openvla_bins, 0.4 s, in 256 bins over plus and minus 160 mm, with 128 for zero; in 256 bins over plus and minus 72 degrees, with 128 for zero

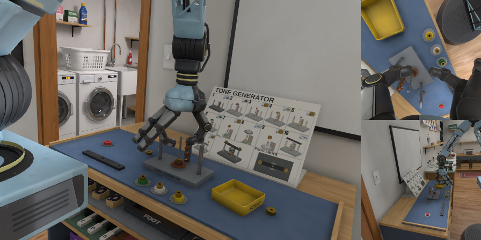R 3 70 776, -8 96 26, -92 3 -38, 35, tips 0 -30 158, 30 124 157, 0 28 160, -30 125 157. Camera 411, 9 -96 -26

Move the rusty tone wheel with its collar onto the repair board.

130 92 174 128 127 128 58 128 128 128 128 128 128 128 128 128 128 128 128
